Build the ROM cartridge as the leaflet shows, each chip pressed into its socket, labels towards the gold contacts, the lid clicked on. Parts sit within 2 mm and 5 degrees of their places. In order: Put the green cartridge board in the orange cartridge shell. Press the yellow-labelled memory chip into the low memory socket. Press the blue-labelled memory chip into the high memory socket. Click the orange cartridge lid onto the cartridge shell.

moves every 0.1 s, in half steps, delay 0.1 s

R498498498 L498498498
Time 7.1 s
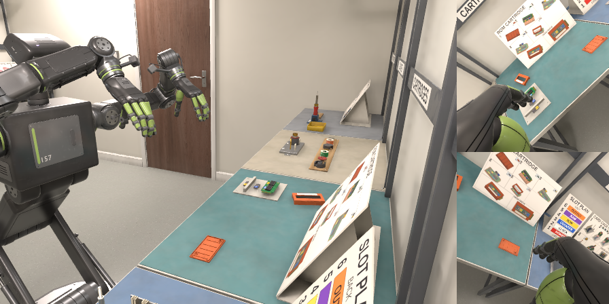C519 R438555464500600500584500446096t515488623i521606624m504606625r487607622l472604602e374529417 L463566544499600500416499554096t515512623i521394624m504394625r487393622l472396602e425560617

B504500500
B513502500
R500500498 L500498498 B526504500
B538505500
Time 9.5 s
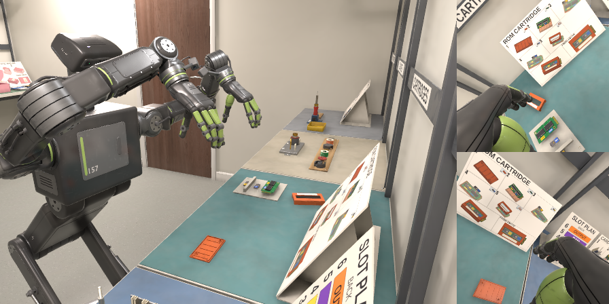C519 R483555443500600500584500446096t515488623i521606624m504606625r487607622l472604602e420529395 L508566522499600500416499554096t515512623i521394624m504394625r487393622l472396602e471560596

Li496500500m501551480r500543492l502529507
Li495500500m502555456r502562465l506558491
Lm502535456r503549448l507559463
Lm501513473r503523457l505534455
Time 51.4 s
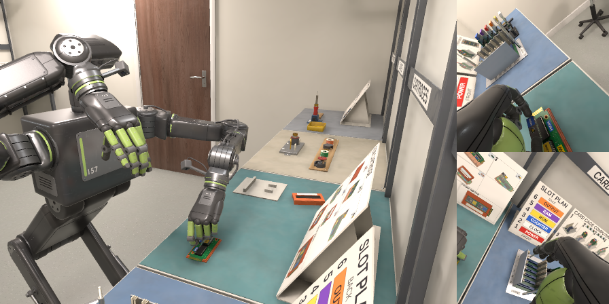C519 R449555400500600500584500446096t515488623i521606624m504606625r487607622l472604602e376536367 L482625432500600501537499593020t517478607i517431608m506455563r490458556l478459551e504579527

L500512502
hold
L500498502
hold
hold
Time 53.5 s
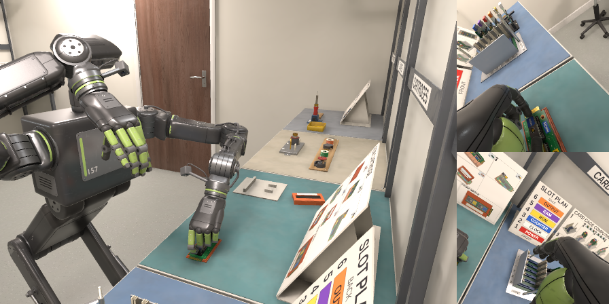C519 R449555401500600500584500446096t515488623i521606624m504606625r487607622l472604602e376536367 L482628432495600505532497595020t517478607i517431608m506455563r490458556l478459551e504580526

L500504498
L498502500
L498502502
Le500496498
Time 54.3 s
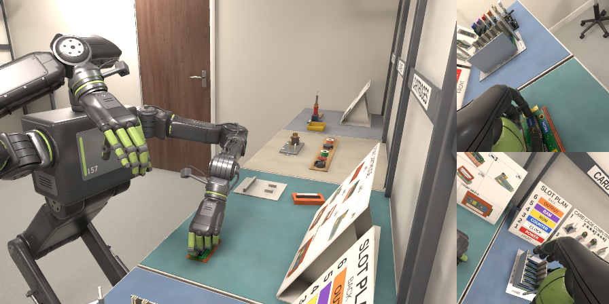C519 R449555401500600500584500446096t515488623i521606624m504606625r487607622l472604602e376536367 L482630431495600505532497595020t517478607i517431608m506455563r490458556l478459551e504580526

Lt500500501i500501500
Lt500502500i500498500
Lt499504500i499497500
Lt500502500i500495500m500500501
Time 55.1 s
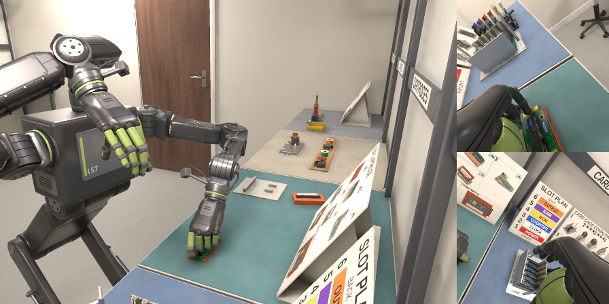C519 R449555400500600500584500446096t515488623i521606624m504606625r487607622l472604602e376536367 L482630431495600505532497595024t516480607i517427608m506456568r490460560l479461555e504580526

L504490506494504494500m500501505r500500502l500500502
L504492506494504494500r500500502
Ll500500502
Lm500500501r500500502
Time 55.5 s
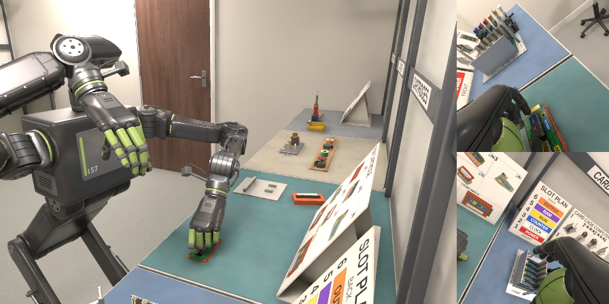C519 R449555401500600500584500446096t515488623i521606624m504606625r487607622l472604602e376536367 L483628432499600502534499594023t516480607i517427607m506457574r490460563l478461557e504580528

L498498502r500500502l501500502
Lr500500502
Lt501488500i501511501
hold
Lt501489500i501510500
Lt500496499i500502499
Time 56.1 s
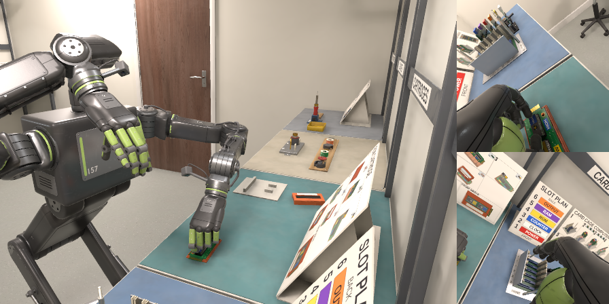C519 R449555401500600500584500446096t515488623i521606624m504606625r487607622l472604602e376536367 L483628432499600502535499594011t517472607i517435608m506457574r490460566l479461559e504580528

Lt500502498i501506497m500500499r500500499l500500499
Lt500504500i500502500m500500501r500500501l500500501
Lt500500501m500500501l500500501
Lm500500501r500500501
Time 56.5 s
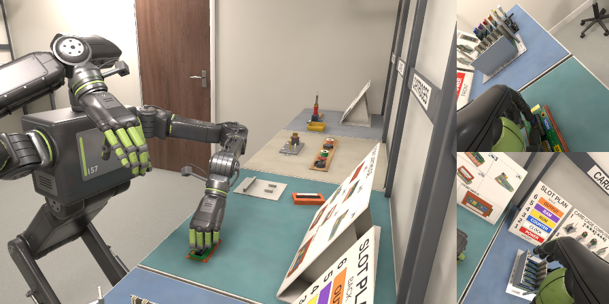C519 R449555401500600500584500446096t515488623i521606624m504606625r487607622l472604602e376536367 L483628432499600502535499594006t517470606i518441607m506457574r490460565l479461559e504580528

L500502502t500497499i500502499l500500499
L500506502t501490495i502510495m500500497r500500497l501500498
L498510502t500499500i500499500m500499500r500500499l501500500
L498512500
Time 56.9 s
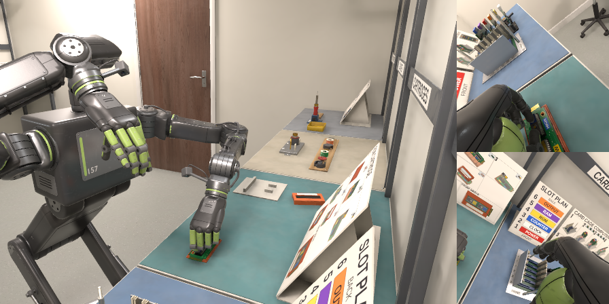C519 R449555401500600500584500446096t515488623i521606624m504606625r487607622l472604602e376536367 L483629432499600502535499594001t517466605i519443606m506457574r490460566l478461559e504580528

L498514500m500500501r500500501l500500501
L500516502
L500522504t500503502i499495503
L500526504i499494504
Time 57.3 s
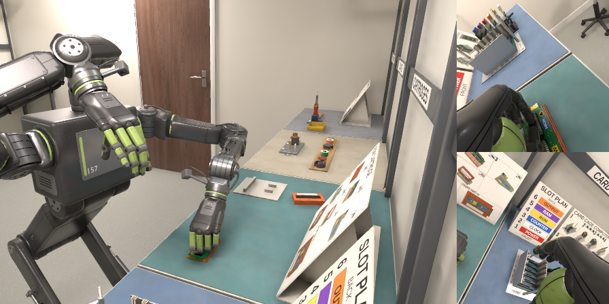C519 R449555401501600500584500446096t515488623i521606624m504606625r487607622l472604602e376536367 L483630432499600501535500594000t518464605i519443605m506456574r490460566l479461560e504581528

L500528504502500500500t499504503i498494505
L500532504t500504504i498493505
L500534504t500504505i498492506
Lt500505505i498491507
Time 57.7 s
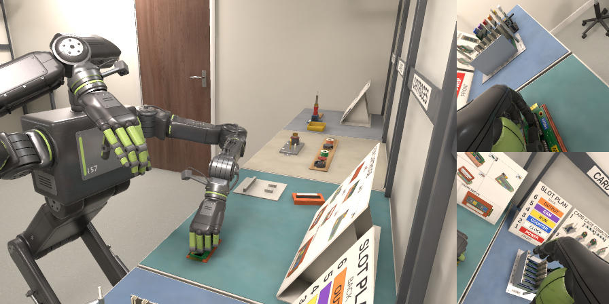C519 R449555401501600500584500446096t515488623i521606624m504606625r487607622l472604602e376536366 L483631432499600500534501594000t518465604i519443604m507457574r490460566l479461560e504582528

L500536504i498490507
Lt499506506i497490508
Li497489508
L500538504i497488508
Lt500507506i497487508
L500538504i497486509
Lt500508507i497485509
Li496484509
L500538504i496483509
Lt500509506
Lt500510506i496482509
L502500498502500500500i496481509
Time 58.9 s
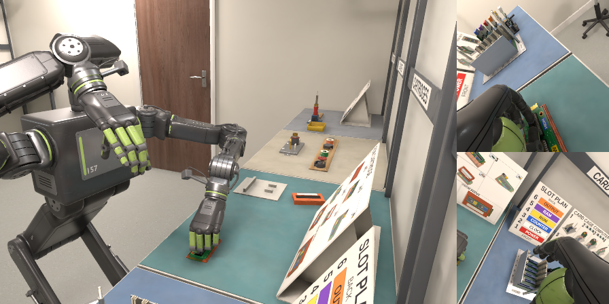C519 R449555401501600500584499446096t515488623i521606624m504606625r487607622l472604602e376536367 L483630432499600499535501594000t517464605i519443606m507457574r490460566l479461560e504582528

L500498500504500500500
L500500502504500500500i497485506
L498498506t500496497i498492503
L498488504t500495496i499495502
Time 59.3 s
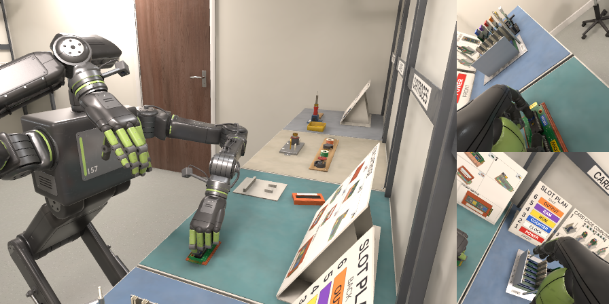C519 R450555400500600500584500446096t515488623i521606624m504606625r487607622l472604602e376536366 L483628432498600501535500594015t517474611i516430612m506457574r490460566l479461560e504581528

L498478500t500494496i499499500
L500466502i501507497
L506458508i502511495
L522458522500498500500i502511495
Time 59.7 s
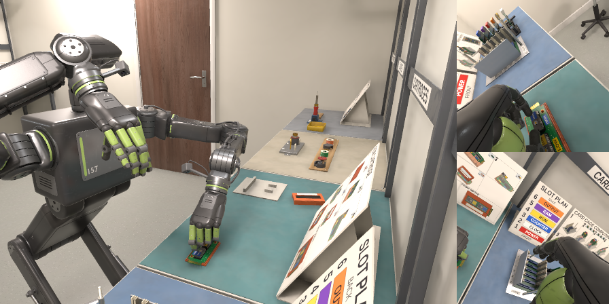C519 R450555400500600500584500446096t515488623i521606624m504606625r487607622l472604602e376536367 L483625432498600501535499594010t517468606i516428613m506457574r490460566l479461560e504579528

L543464541500496500500
L561472559500494500500e499486556
L573474569500494500500e497482562
L577476573500492500500
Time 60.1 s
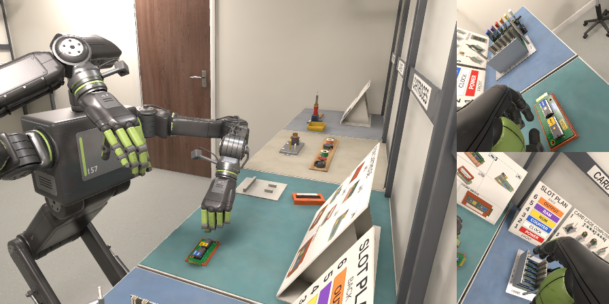C519 R449555400500600500584500446096t515488623i521606624m504606625r487607622l472604602e376536367 L492617440499600501532499595004t517467606i518439608m506457574r490460566l479461560e505575536

L579480575502492498500
L581484573502490498500
L581488573500490500500
L579490573500490500500
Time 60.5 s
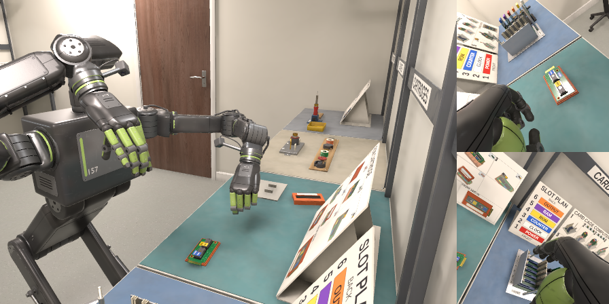C519 R450555401500600500584500446096t515488623i521606624m504606625r487607622l472604602e376537367 L510613455499600502526499597004t517467606i518439608m506457574r490460566l479461560e503574549

L579492573502490498500e488490540
L579496575502488498500
L579498573500488500500
L579502573500490500500
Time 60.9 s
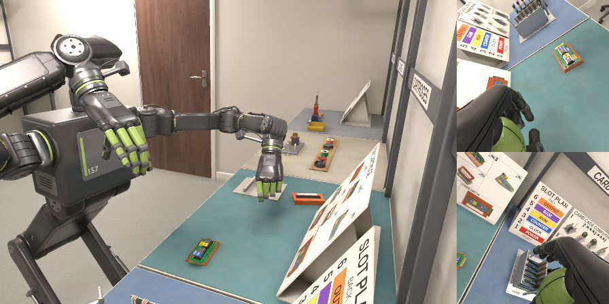C519 R450555401500600500584500446096t515488623i521606624m504606625r487607622l472604602e376536367 L528612471500600502518499598004t517467606i518439608m506457574r490460566l479461560e500573558

L579502573502490498500
L579504573502490498500
L577508573500490498500e502498498
L575512571500492500500e504498488
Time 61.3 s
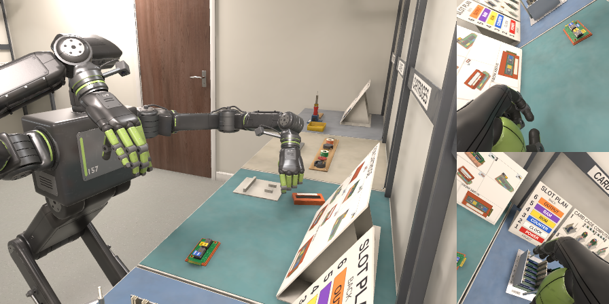C519 R450555401500600500584500446096t515488623i521606624m504606625r487607622l472604602e376536367 L546613487500600502510498599004t517467606i518439608m506457574r490460566l479461560e499573561

L575514569502492498500e510498476
L567516561502494498500e512498468
L555512551502496498500
L542508539500496500500
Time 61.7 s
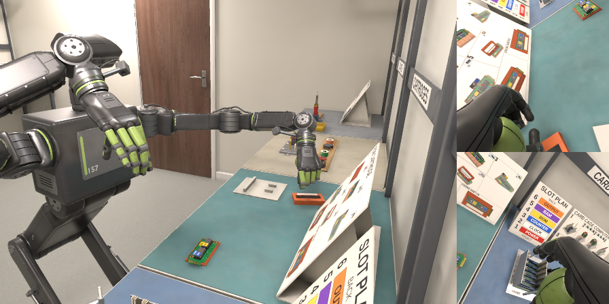C519 R450555401500600500584500446096t515488623i521606624m504606625r487607622l472604602e376536366 L562616501500600502505498600004t517467606i518439608m506457574r490460566l479461560e501573557

L528504526
L516502516
L504498506502500498500
hold
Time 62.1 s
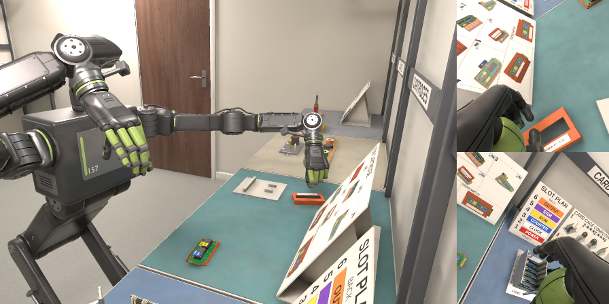C519 R450555401500600500584500446096t515488623i521606624m504606625r487607622l472604602e376536366 L570618508499600502503498600004t517467606i518439608m506457574r490460566l479461560e503572550

hold
L498498500
hold
hold
hold
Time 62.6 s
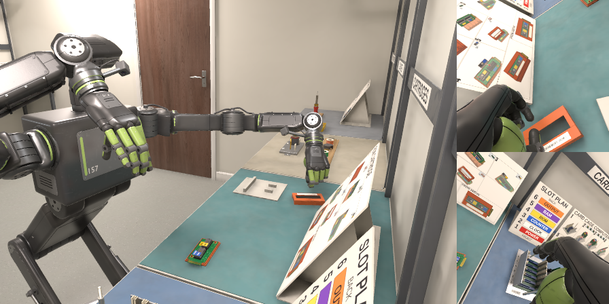C519 R450555401500600500584500446096t515488623i521606624m504606625r487607622l472604602e376536366 L570618508500600502503498600004t517467606i518439608m506457574r490460566l479461560e503572550

hold
L496496498
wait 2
L496496500
hold
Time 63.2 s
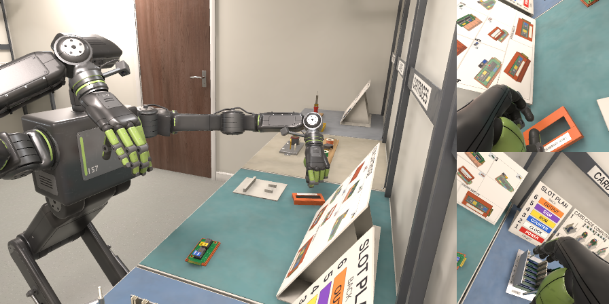C519 R450555401500600500584500446096t515488623i521606624m504606625r487607622l472604602e376536366 L570618507500600502503498600004t517467606i518439608m506457574r490460566l479461560e503572550

hold
Lt500502503i499496506m499500505
Lt500515514i500482515m499496521
Lt500531518i502467517m498475543
Lt499539513i503463509m498450545
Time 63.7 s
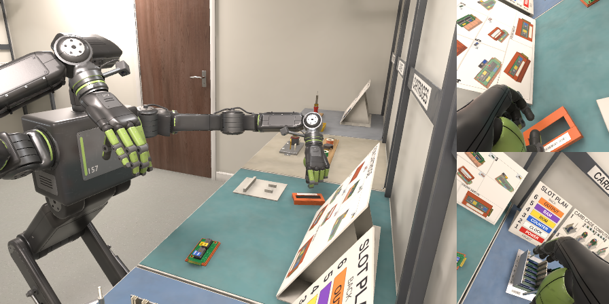C519 R450555401500600500584500446096t515488623i521606624m504606625r487607622l472604602e376536366 L570618508500600502503498600018t518475615i517427620m506456587r490460566l479461560e502572551

Lt499531504i506474501m500442529
Lt498517498i505488498m502463508
Lm502481500
hold
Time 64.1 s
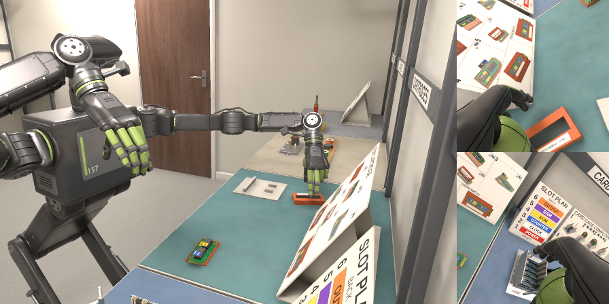C519 R450555401500600500584500446096t515488623i521606624m504606625r487607622l472604602e376536366 L570618508500600502503498600096t516510624i522395625m505400626r490460566l479461560e503572550

Lt499495501i500503501m501504500
L496506502t500483502i500512501m500512500
L496518506498500500500
L498530506t500489500i500511500m500511500
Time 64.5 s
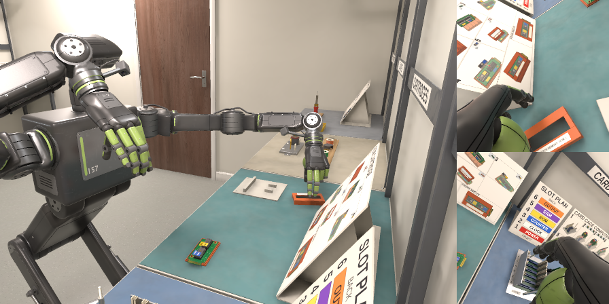C519 R450555401500600500584500446096t515488623i521606624m504606625r487607622l472604602e376536366 L569618508500600502503498600091t515506624i523399626m506401625r490460566l479461560e502573551

L498534502498500500500i500503500m500505500
L498530500i500504500m500504500
L498524500i500503500
L498516500
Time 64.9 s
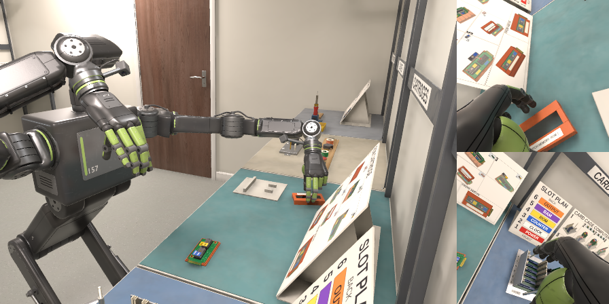C519 R450555401500600500584500446096t515488623i521606624m504606625r487607622l472604602e376536366 L570625508500600501503499600070t515495624i523409626m506410625r490460566l479461560e502576551

L496510500
L498504500
L498500500
hold
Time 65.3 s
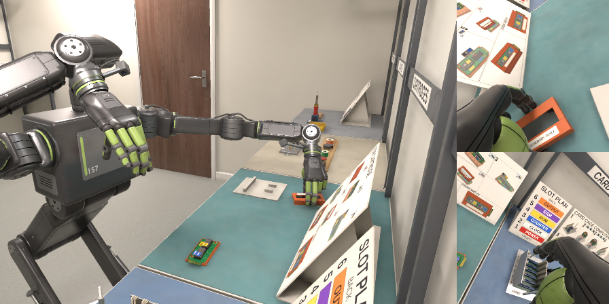C519 R450555401500600500584500446096t515488623i521606624m504606625r487607622l472604602e376536366 L570629509500600501503499600068t515495624i523411626m506411625r490460566l479461560e502578550

hold
L496496500500498500500t500496500i500502500m500504500
Lt500494500i500504500m500505500
Lm500505500
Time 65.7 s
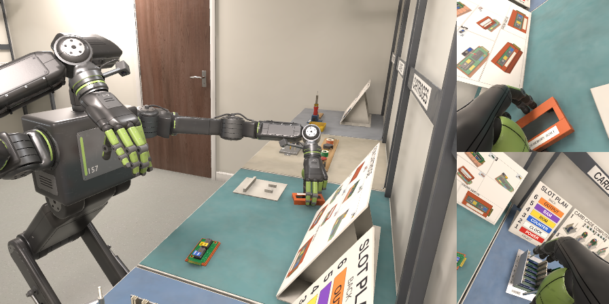C519 R450555401500600500584500446096t515488623i521606624m504606625r487607622l472604602e376536366 L569629508500600501502499600065t515493624i523412626m506413625r490460566l479461560e502578551

Lt500495500i500504500m500505500
Lt500495500i500504500m500505500
Li500504500m500505500
Lt500501500i500505500m501500500
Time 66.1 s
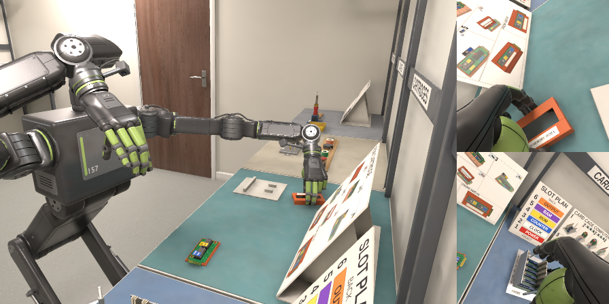C519 R450555401500600500584500446096t515488623i521606624m504606625r487607622l472604602e376536366 L569629508500600501502499600056t515488624i523417626m506418626r490460566l479461560e502578551

Lt500499500i501500500m500501500
Lt500492500i500502500m500504499r500500499l500500499
Lt501484498i500504499m500507498r500500497l501500497
Lt501481498i499508499m500509498
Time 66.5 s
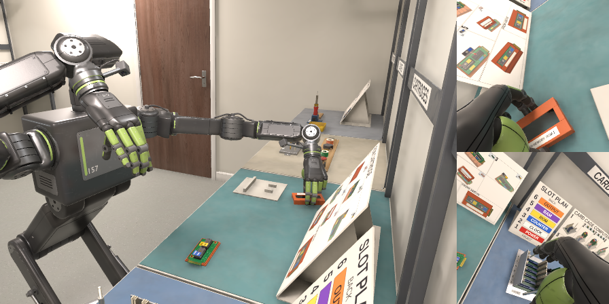C519 R450555401500600500584500446096t515488623i521606624m504606625r487607622l472604602e376536366 L569629508500600501502499600055t515488624i524418626m506419625r490460565l479461559e502578551

Lr500500497l501499497
Lt500482498i499509499m500511498r500500497l501500497
hold
Lr500500497l500500498
hold
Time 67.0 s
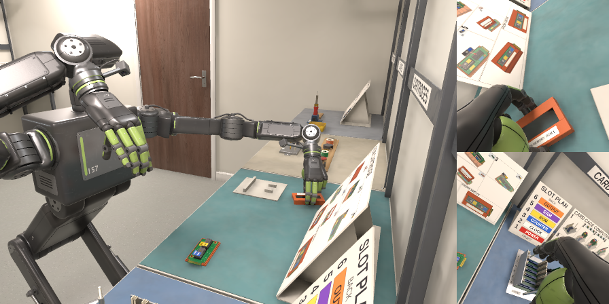C519 R450555401500600500584500446096t515488623i521606624m504606625r487607622l472604602e376536366 L569629508500600501502499600053t515487624i524419625m507419625r490460560l479461555e502578551

Lr500499497l500500498
L498496500
L498492500t501481497r500499498l500499498
L498486500
